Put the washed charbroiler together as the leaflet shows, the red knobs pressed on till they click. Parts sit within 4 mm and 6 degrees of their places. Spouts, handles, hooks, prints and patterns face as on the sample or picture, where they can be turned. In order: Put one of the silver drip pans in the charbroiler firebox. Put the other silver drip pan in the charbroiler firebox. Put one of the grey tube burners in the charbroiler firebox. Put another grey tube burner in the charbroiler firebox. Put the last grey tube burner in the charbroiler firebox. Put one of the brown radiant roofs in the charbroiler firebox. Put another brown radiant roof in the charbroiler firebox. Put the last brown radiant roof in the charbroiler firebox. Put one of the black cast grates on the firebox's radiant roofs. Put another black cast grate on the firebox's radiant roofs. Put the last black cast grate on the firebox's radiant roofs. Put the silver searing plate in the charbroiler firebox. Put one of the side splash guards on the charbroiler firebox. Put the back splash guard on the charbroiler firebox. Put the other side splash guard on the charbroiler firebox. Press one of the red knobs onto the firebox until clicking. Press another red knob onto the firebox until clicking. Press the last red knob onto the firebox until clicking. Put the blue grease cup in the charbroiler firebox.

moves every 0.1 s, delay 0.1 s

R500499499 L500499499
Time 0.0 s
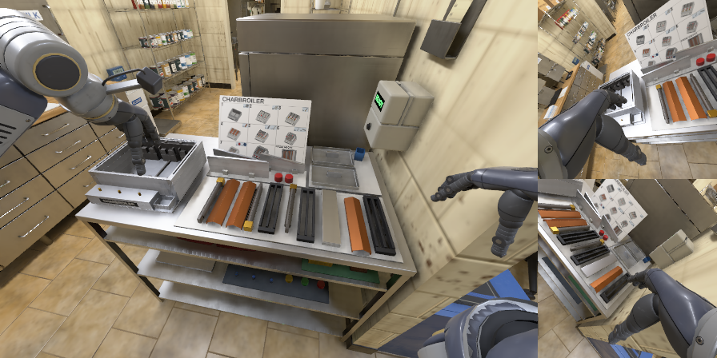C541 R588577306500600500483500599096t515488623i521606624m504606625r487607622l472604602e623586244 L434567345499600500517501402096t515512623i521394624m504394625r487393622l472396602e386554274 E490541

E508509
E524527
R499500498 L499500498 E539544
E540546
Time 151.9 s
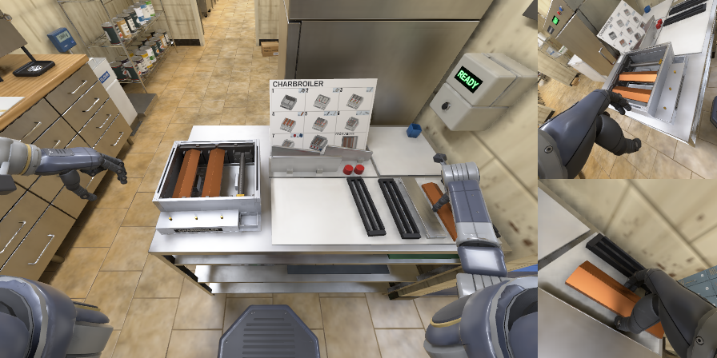C552 R655661338500600500600500502058t515513625i524587626m506587625r490540566l479539560e605614262 L401607323500600499435500424056t515489625i524418625m506418625r490460566l479461560e386604247 E500552

Rt501521497i499490500m500489499l501500497
Rt501518497i499490500r500500497l501500497
Rt501518496i500489499m500489498r500500497
Rt501519496i500489499m500488498l500500498
Rr500500497l500500498
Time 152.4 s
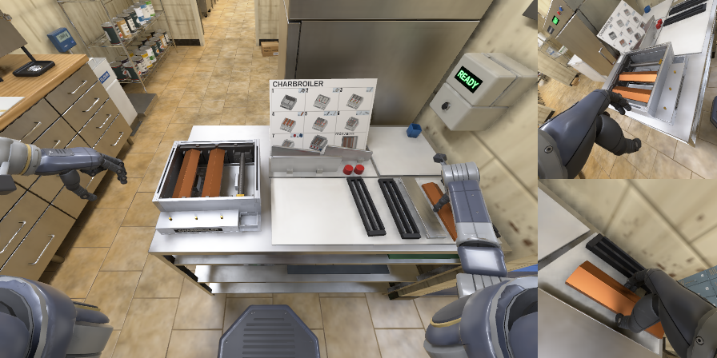C552 R655661338500600500600500502051t515518624i524584626m506584625r490540562l479539556e605614261 L401607323500600499435500424056t515489625i524418625m506418625r490460566l479461560e386604247 E500552

Rl500501498
R500501499r500501497l501501498
R500497499
R500491499m500489498r500501498l500501498
R499477499500499500500
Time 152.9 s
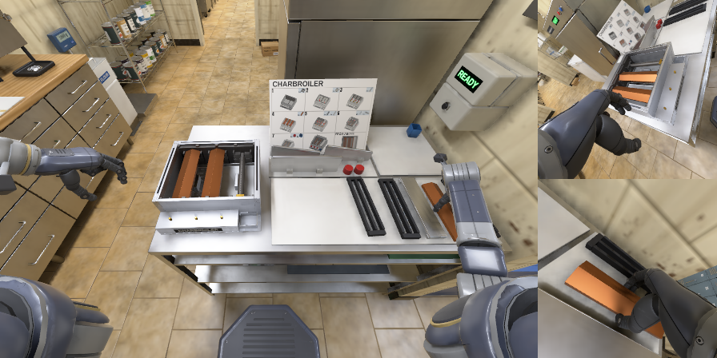C552 R655661337499600499600501502051t515518624i524584625m506584625r490541558l479540553e605614261 L400607323500600499435500424056t515489625i524418625m506418625r490460566l479461560e385604247 E500552

R496461500500497500500e510490500
R486447501500493500500r500501499l500501499e512488499
R474440503500487501500e511488499
R459440506499479501500e509489501
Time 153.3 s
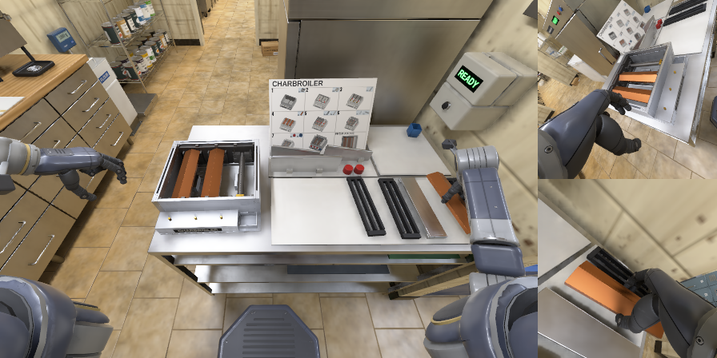C552 R651643338499600499600501510051t515518624i524584625m507584625r490542557l478542551e608611260 L400606323500600499435500424056t515489625i524418625m506418625r490460566l479461560e385604247 E500552

R447445508498473502500t502519496r499501499e507490503
R440459509497470502500e504493505
R438473509497469502500e501496506
R437487509497468502500e498500506
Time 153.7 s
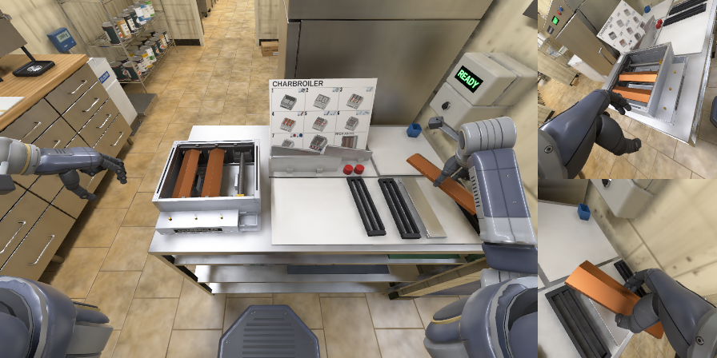C552 R628623342499600495588503548051t515518624i524584625m507584625r490543556l478542551e611607261 L400607323500600499435500424056t515489625i524418625m506418625r490460566l479461560e385604247 E500552

R437495509497468502500e496502507
R437499509497469501500e495502510
R438499509498469501500e495500513
R437499509498468501500e494498517
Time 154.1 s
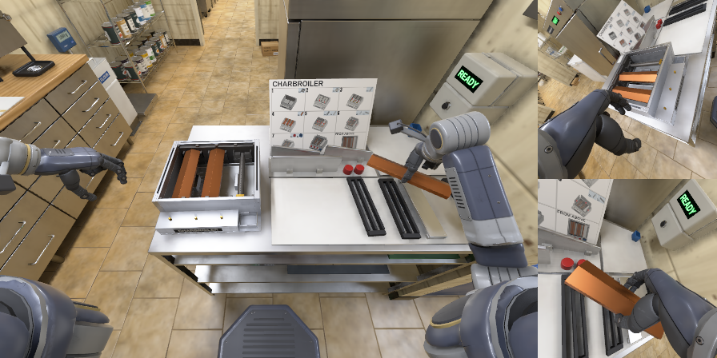C552 R601621346501600490556508583051t516518624i524584625m507584625r489543556l478542551e609608264 L400607323500600499435500424056t515489625i524418625m506418625r490460566l479461560e385604247 E500552

R437498509497468500500e494496520
R438498509497469500500e492494524
R438498509498469500500e490493526
R438498508498469499500e489492528
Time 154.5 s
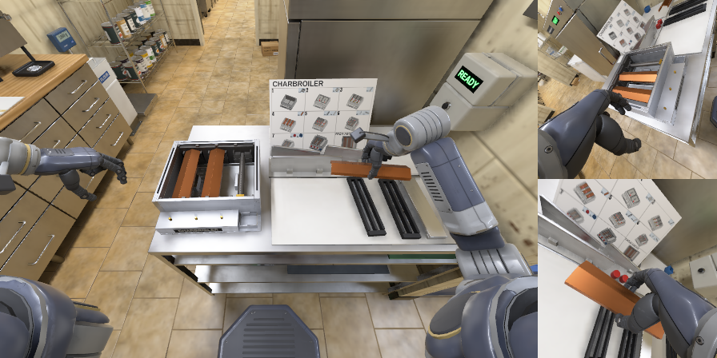C552 R573621350506599487511512599051t516518624i524584625m507584625r489543556l478542551e607606273 L400607323500600499435500424056t515489625i524418625m506418625r490460566l479461560e386604247 E500552

R438498508498470499500e486490530
R439498508499470499500e483489531
R439498508499469499500e480488532
R438499508499469498500e476487533
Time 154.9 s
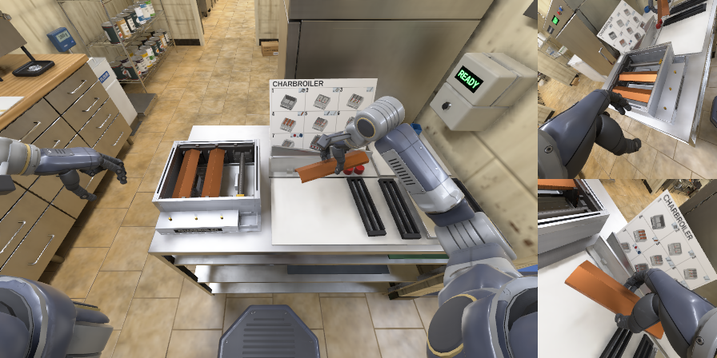C552 R546621354515598489465515592051t516518624i524584625m507584625r489543556l478542551e601602286 L401607323500600499435500424056t515489625i524418625m506418625r490460566l479461560e386604246 E500552

R438498507499469498500e472485532
R439498507500469498500e468485531
R439498507500470498500e464485529
R439498507500470498500e460484527
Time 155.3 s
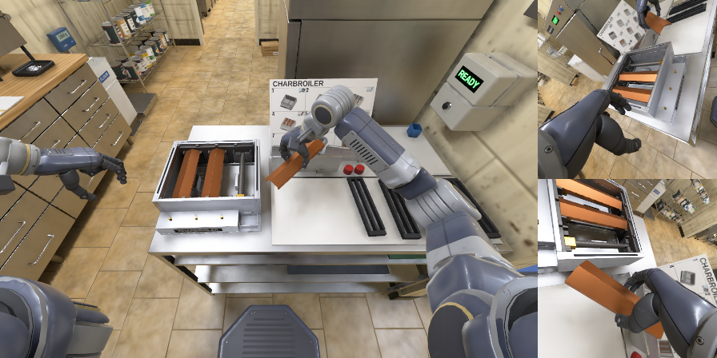C552 R519621358522597497427519566051t516518624i524584625m507584625r489543556l478542551e588595300 L401607322500600499435500424056t515489625i524418625m506418625r490460566l479461560e386604246 E500552

R440498507501469498500e456483524
R441499507501469498500e453483520
R443499507501471499500e449482517
R451500505502475499500e453485511
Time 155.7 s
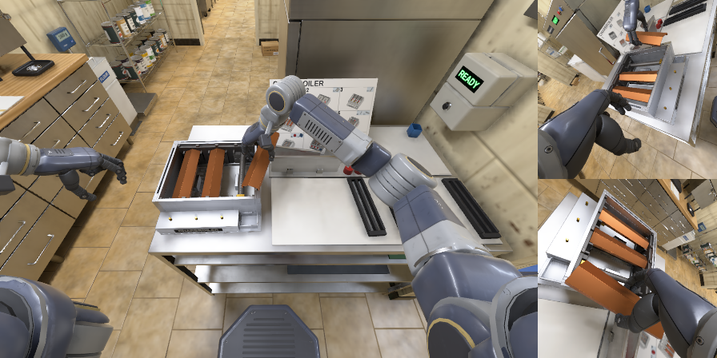C552 R493621362525597508406522526051t516518624i524584625m507584625r489543556l478542551e569588311 L401607322500600499435500424056t515489625i524418625m506418625r490460566l479461560e386604246 E500552

R461503504502480499500e459488506
R477506502501487500500
R491507500501494500500
R499504500501498501500
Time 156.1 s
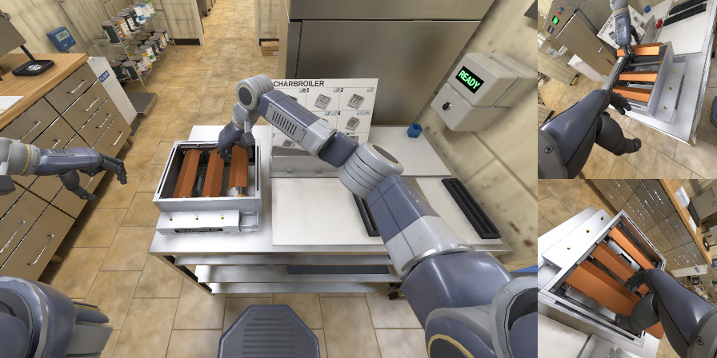C552 R478624364524596515403524501051t516518624i524584625m507584625r489543556l478542551e552583314 L401607322501600499436500424056t515489625i524418625m506418625r490460566l479461560e387604246 E500552

hold
Rt500519496
R501498498
hold
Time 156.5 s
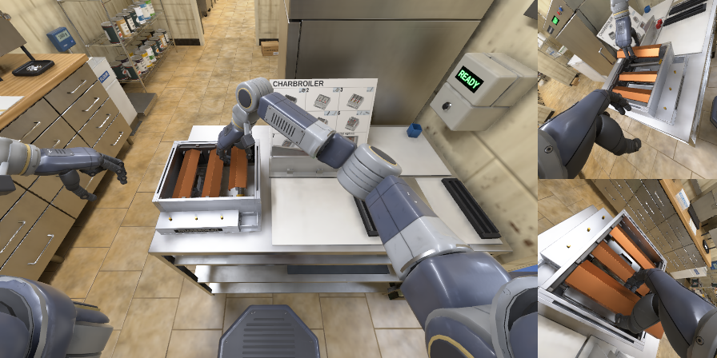C552 R477625364523596516403523500051t516518624i524584625m507584625r489543556l478542551e551583314 L401607322500600499435500424056t515489625i524418625m506418625r490460566l479461560e386604246 E500552

hold
hold
hold
hold
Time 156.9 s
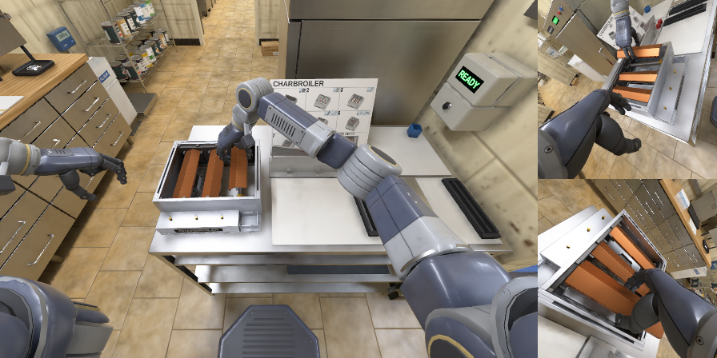C552 R477625364523596516403523500051t515518624i524584625m507584625r489543556l478542551e551583314 L401607322501600499435500424056t515489625i524418625m506418625r490460566l479461560e386604246 E500552

hold
R502498498
hold
hold
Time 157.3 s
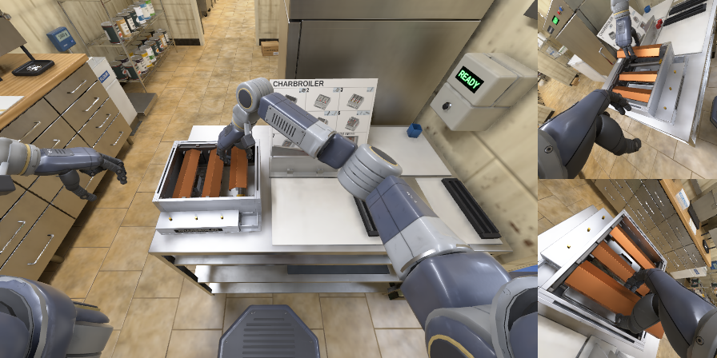C552 R478624364523596516403523500051t515518624i524584625m507584625r489543556l478542551e552584314 L401607322501600499435500424056t515489625i524418625m506418625r490460566l479461560e386604246 E500552

hold
R501499499500500499500
hold
R501500498501500500500
R502502498501500500500
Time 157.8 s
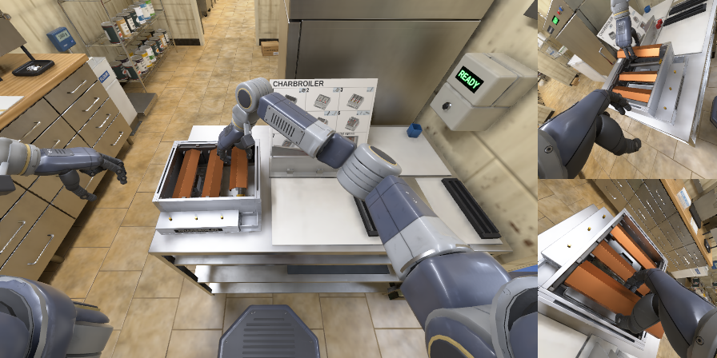C552 R478625364524596516403524500051t515518624i524584625m507584625r489543556l478542551e551583314 L401607322500600499435500424056t515489625i524418625m506418625r490460566l479461560e386604246 E500552

R502506499
R502510499
R501512498
R501511498
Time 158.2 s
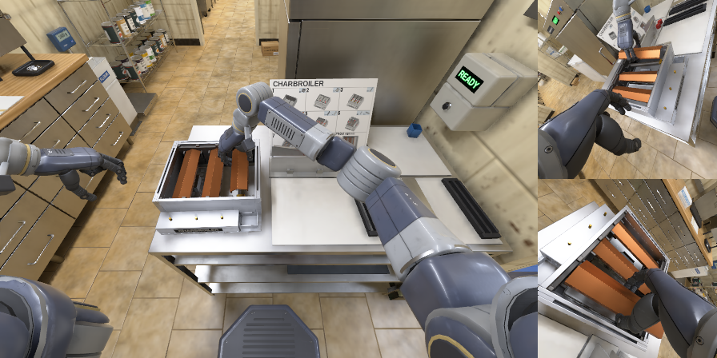C552 R478628364524596516403524500051t515518624i524584625m507584625r489543556l478542551e551585313 L401607322500600499435500424056t515489625i524418625m506418625r490460566l479461560e386604246 E500552

R501509499
R501508499
R501505498
R501503498
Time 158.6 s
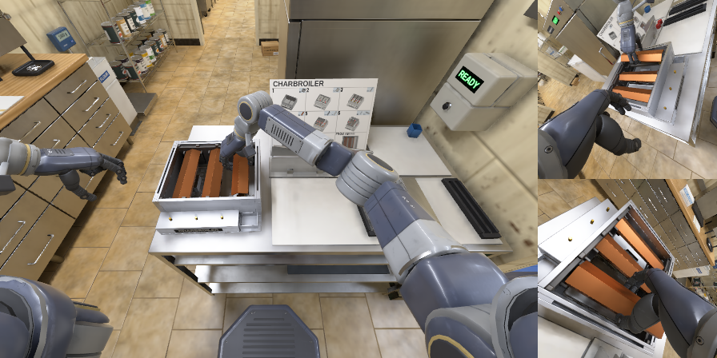C552 R478633365524596516403524500051t515518624i524584625m507584625r489543556l478542551e551588313 L401607322500600499435500424056t515489625i524418625m506418625r490460566l479461560e386604246 E500552

R501501496
R501500494
R501502495496500500500
R501505499492500500500
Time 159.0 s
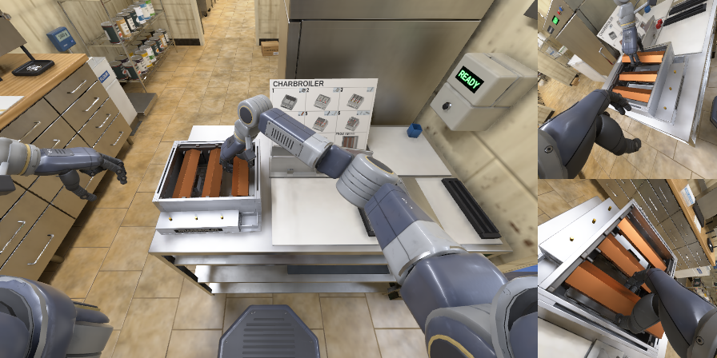C552 R478635363524596517403524500051t515518624i524584625m507584625r489543556l478542551e552589312 L401607322501600499435500424056t515489625i524418625m506418625r490460566l479461560e386604246 E500552

R501507500490500500500
R501507500490500500500
R499504500494500500500
R498501499498500501500
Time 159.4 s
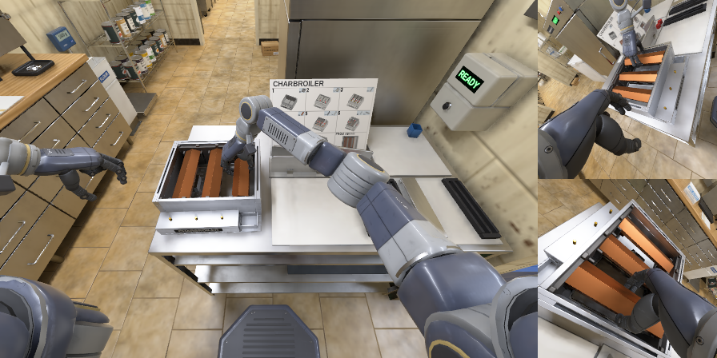C552 R478639363524597503403525497051t515518624i524584625m507584625r489543556l478542551e546587312 L401607322500600499435500424056t515489625i524418625m506418625r490460566l479461560e386604246 E500552

R501502499500500508500
R505504499500500516500
R506503499500500517500
R505502499500500513500
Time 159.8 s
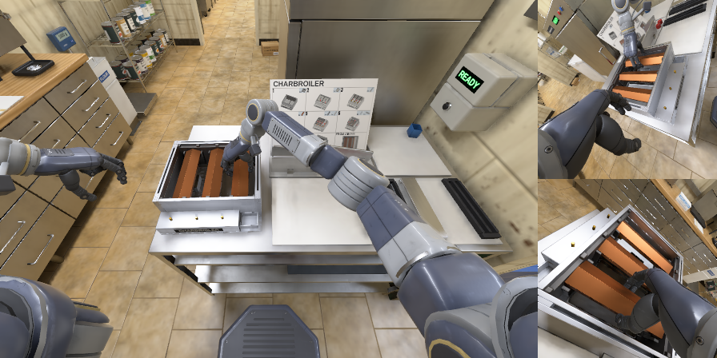C552 R478641364513599501401513496051t515518624i524584625m507584625r489543556l478542551e549591311 L401607322501600499436500424056t515489625i524418625m506418625r490460566l479461560e386604246 E500552

R503501499500500507500
Re503499501
hold
hold
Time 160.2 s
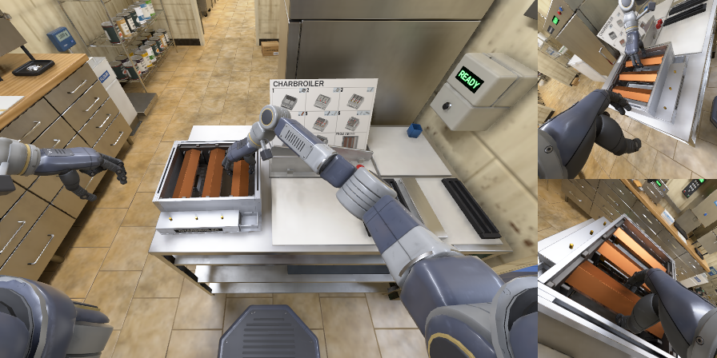C552 R478642364501600501400501496051t515518624i524584625m507584625r489543556l478542551e554596309 L401607322501600499435500424056t515489625i524418625m506418625r490460566l479461560e386604246 E500552

R503499499t501515498i499493500m499492499
Rt500505500i500498500m500497500
Rt500499500i500501500m500501500
R502500498t500498500i500502500m500502500
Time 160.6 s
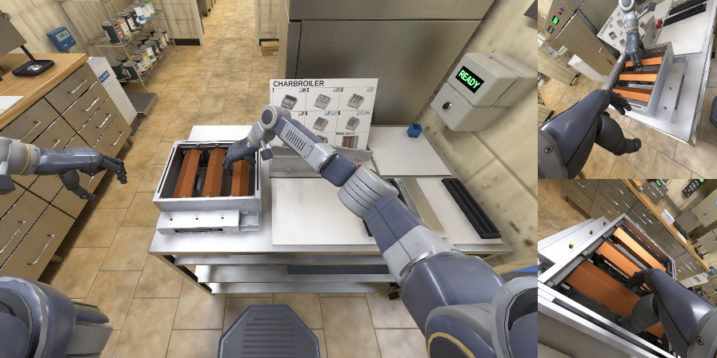C552 R478642364501600501400501496052t515517625i524585626m506585625r489543556l478542551e554595310 L401607322501600499435500424056t515489625i524418625m506418625r490460566l479461560e386604246 E500552

Ri500501500
hold
hold
Ri500498500m500498500
Rt500498499i500496500m500496500
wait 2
R502494499
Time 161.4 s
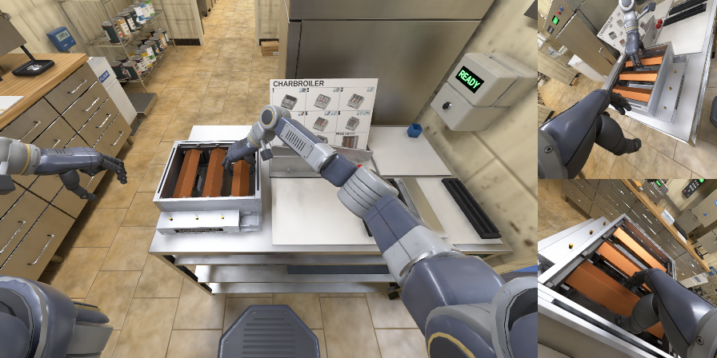C552 R478642364501600501400501496053t515516624i524584626m506584626r489543556l478542551e554595310 L401607322501600499435500424056t515489625i524418625m506418625r490460566l479461560e386604246 E500552

R503487498i500498500m501497500
R505475498500501500500m501497499
R508467498500503500500m500499499
R520469496500509500500t500496500m499501500r500499502l500499502
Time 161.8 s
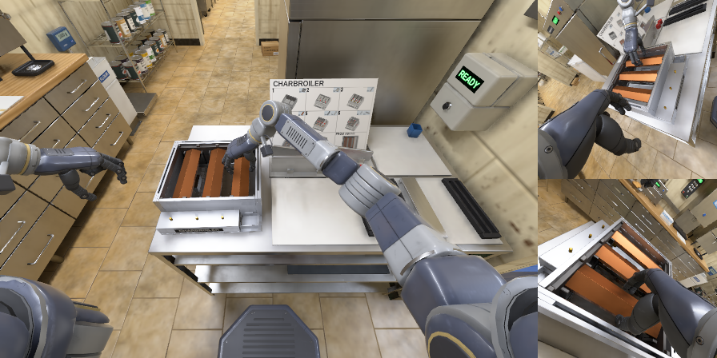C552 R478636364501600501400501497051t515515624i524582626m507581625r489543556l478542551e555594310 L401607322500600499435500424056t515489625i524418625m506418625r490460566l479461560e386604246 E500552

R534478495500515500500r500499504l500499503
R549489494499521500500t500497501r501497505l501498506e547513486
R559496493499525500500r500499506l501499504e551517478
R563500492500528500500l500500503e548520471
